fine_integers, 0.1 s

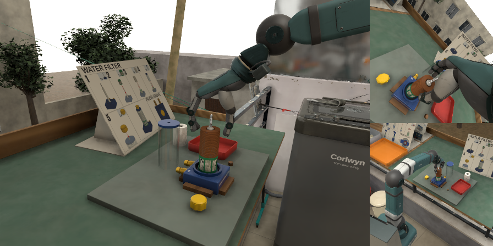R 579 -39 159, 0 0 -100, 99 -11 0, 60, tips 16 10 124, 24 86 126, 7 84 126. Base. Camera 477 495 351, 28 -90 -32, -95 -31 4
57942,-3888,15851,-23350,-21011,-14,6031,1555,953,12442,2363,8578,12580,660,8390,12558,0,0,0

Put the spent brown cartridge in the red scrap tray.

57946,-3881,14343,-23358,-21014,-19,5688,1455,953,12442,2363,8399,12579,660,8490,12558,4,0,5
